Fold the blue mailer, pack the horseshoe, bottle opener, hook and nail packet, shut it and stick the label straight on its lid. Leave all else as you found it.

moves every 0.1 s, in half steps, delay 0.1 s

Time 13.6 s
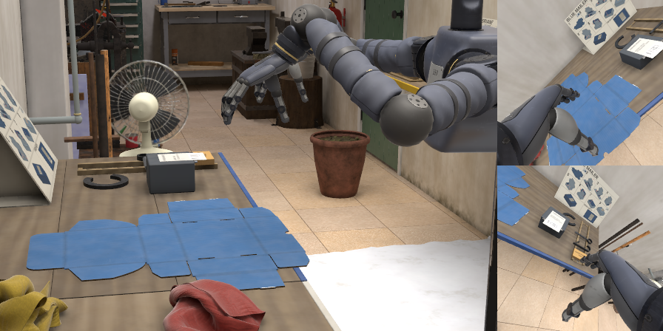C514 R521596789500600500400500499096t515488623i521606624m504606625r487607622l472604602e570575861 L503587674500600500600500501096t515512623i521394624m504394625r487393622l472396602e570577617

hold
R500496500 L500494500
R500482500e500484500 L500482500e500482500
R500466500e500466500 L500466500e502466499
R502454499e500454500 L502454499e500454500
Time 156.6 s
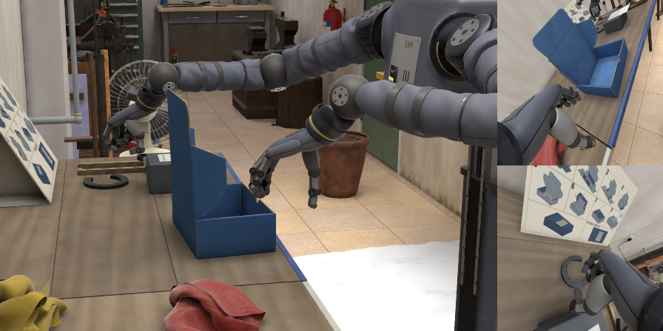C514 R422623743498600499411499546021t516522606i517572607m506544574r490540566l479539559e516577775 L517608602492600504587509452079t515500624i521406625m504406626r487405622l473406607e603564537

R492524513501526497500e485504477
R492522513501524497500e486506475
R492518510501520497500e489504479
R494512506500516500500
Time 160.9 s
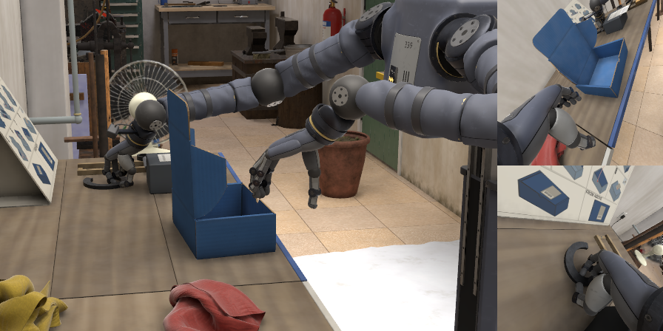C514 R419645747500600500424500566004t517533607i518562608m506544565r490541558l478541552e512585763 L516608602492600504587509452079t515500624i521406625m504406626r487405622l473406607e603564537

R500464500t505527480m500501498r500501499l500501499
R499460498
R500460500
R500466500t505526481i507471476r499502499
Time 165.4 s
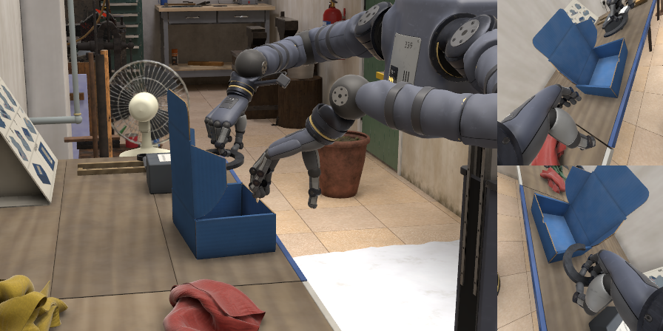C514 R488615707499600500444500417004t517534606i518562609m506545562r490543556l478542551e537564798 L517608602492600504587509452079t515500624i521406625m504406626r487405622l473406607e603564537

R512500437498472501500e457528464
R504500437498474501500e454530456
R498500432498474501500e451536446
R493502428497474499500e449538437
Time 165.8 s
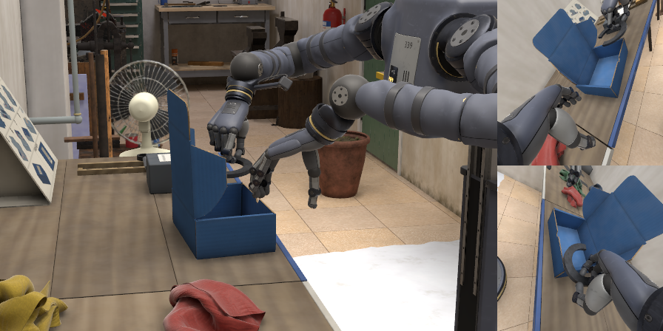C514 R491616692500600500464500407005t517534607i518562609m506545562r490543556l478542551e528571790 L517608602492600504587509452079t515500624i521406625m504406626r487405622l473406607e603564537

R488502424497474499500e448532431
R486502423500474500500e447526427
R484504424500474500500e451522425
R485508426498476501500e460520428
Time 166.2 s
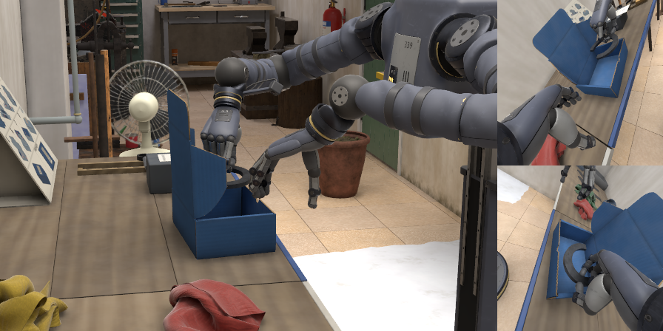C514 R488617676500600500483500401005t517534607i518562609m506545562r490543556l478542551e517578776 L517608602492600504587509452079t515500624i521406625m504406626r487405622l473406607e603564537

R489518443498480501500
R494530461498486501500
R497542481
R499550491498498501500
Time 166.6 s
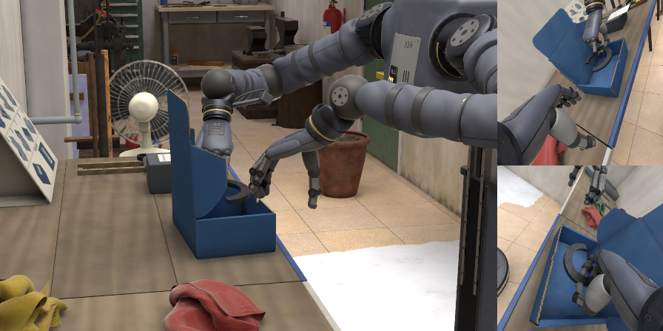C514 R486622664500600500496500400005t517534607i518562609m506545562r490543556l478542551e510582763 L517608602492600504587509452079t515500624i521406625m504406626r487405622l473406607e603564537

R499556498
R500558500
R501556502
R500550500
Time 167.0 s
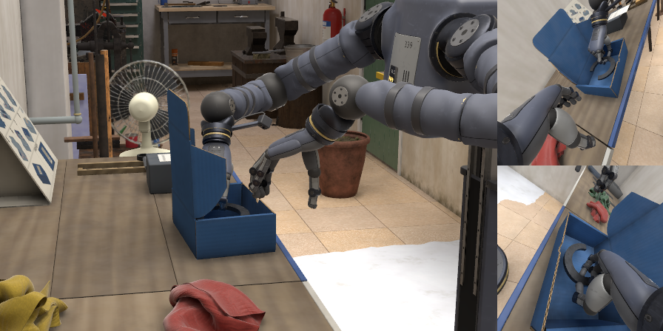C514 R485635664500600500497500400005t517534607i518562609m506545562r490543556l478542551e512587762 L517608602492600504587509452079t515500624i521406625m504406626r487405622l473406607e603564537

R502540499
R501530502t506526483i507471474
R501520502
R501514502
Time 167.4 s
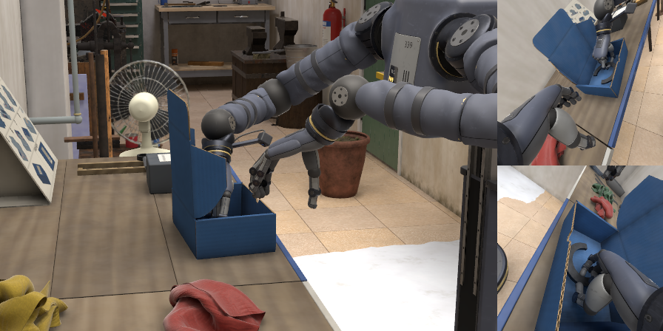C514 R485643664500600500497500400005t517533607i518562608m506545562r490543556l478542551e514591761 L517608602492600504587509452079t515500624i521406625m504406626r487405622l473406607e603564537

hold
R500502500i507472476
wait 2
R500504500t504522488i505477484
Rt501508497i501491496
R498504501t500499500i500501500
Rt500498500i500502500
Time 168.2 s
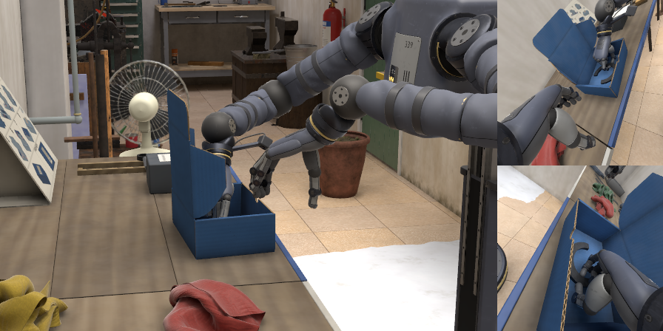C514 R485644664500600500497500400006t517532607i518561608m506545562r490543556l478542551e515592761 L517608602492600504587509452079t515500624i521406625m504406626r487405622l473406607e603564537

R499502503t500496501i500504500
Rt500495502i500504500
Rt499491500i499509500m500499505r500498504l501498503
Rt499491500i499507500m500499506l500499503
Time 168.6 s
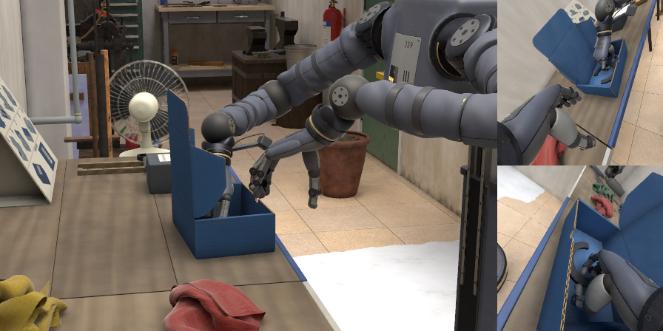C514 R485644664500600500497500400011t518529607i518565608m506545562r490543556l478542551e515592761 L517608602492600504587509452079t515500624i521406625m504406626r487405622l473406607e603564537

Rt499491500i499504500m500501507r500498507l501498505
R500502500t499495499m500500506r500500504l500499503
Rm500500505r500500502l500500502
Rt500504499i500496499r500500503l501499503
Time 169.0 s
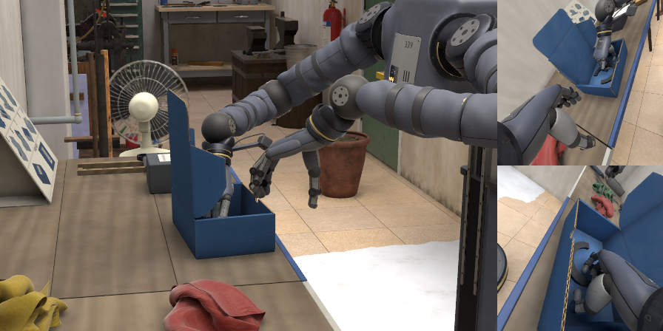C514 R485644664500600500497500400022t516520606i517570607m506544571r490541562l478540556e515592761 L517608602492600504587509452079t515500624i521406625m504406626r487405622l473406607e603564537

Rt501514497i501489496m500500499r500500501l501500501
Rt503523493i504481491m500500497r500500499l501500499
R500492500t500499501i499504502m500500502r500500502l500500502
R500454500i498510504m500500502r500500502l500500502
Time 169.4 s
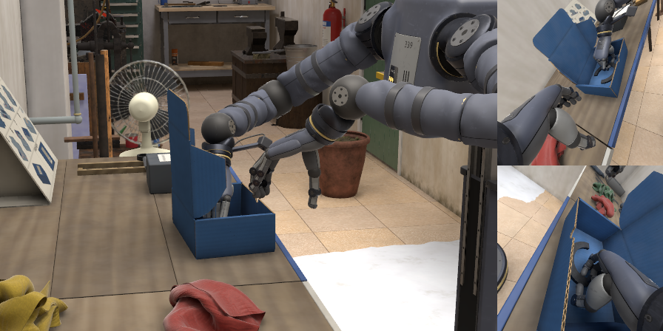C514 R485645664500600500497500400007t517531604i518562604m506544571r490541563l479539557e515592761 L517608602492600504587509452079t515500624i521406625m504406626r487405622l473406607e603564537

R500414500t499491503i497512504m500500503r500499503l500500502
R499396503t500495501i499505501l500500501
R502398506t500499500i500500499e477454508
R504418524502504499500i500498499
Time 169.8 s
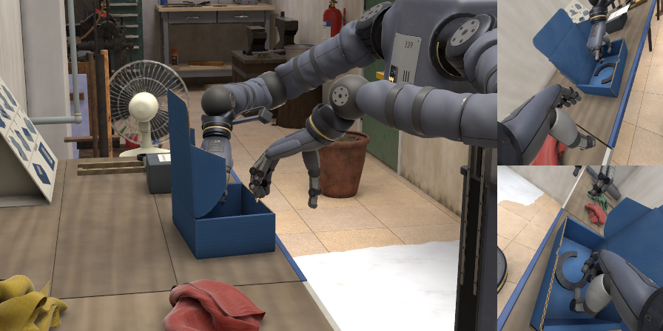C514 R485630664499600500497499400020t516523607i516572608m506544574r490540566l478539559e512587762 L517608602492600504587509452079t515500624i521406625m504406626r487405622l473406607e603564537

R507442551502508499500
R508466578499514498500 L501498502
R507482598499518498500
R498492606500520500500
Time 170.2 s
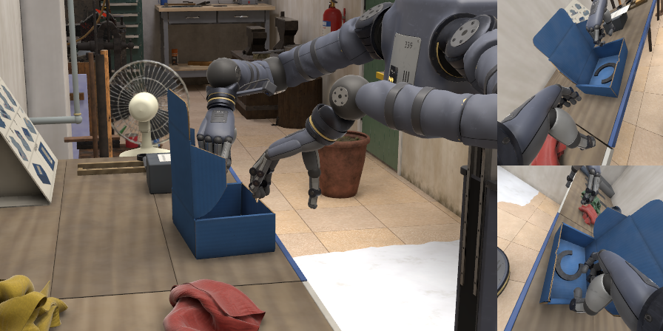C514 R487616677500600500489500401019t516523606i517571607m506544574r490540566l478539560e514579772 L517608602492600504587509452079t515500624i521406625m504406626r487405622l473406607e603564537

R485494605500522500500
R474496596500524500500
R466498587502526499500
R459500587502528499500
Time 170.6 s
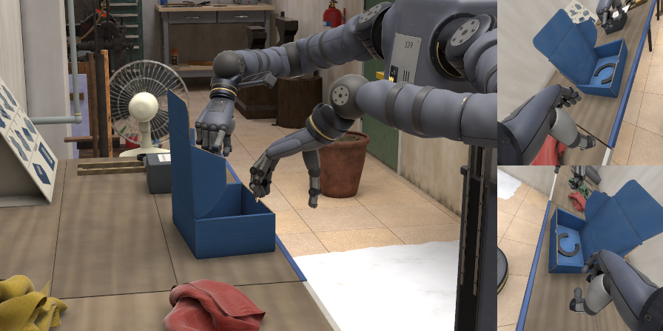C514 R483615699499600500472499404019t516523606i517571607m506544574r490540566l478539560e527571789 L517607602492600504587509452079t515500624i521406625m504406626r487405622l473406607e603564537

R451500589500528500500
R448500592500528500500
R448500592500530500500
R448500592500530500500
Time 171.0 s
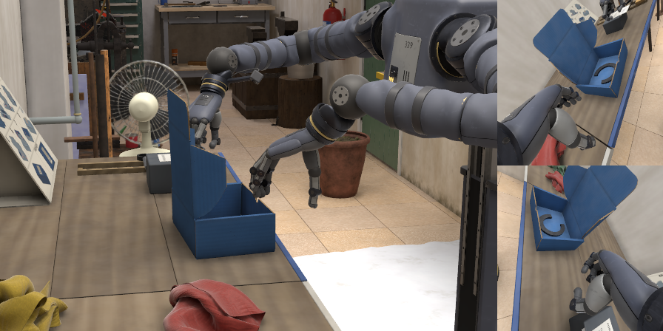C514 R473615718500600500452500412019t516523606i517571607m506544574r490540566l478539560e536564797 L517607602492600504587509452079t515500624i521406625m504406626r487405622l473406607e603564537

R448500592500530500500
R447500590500530500500
R448500592502530499500
R448502589503530501500
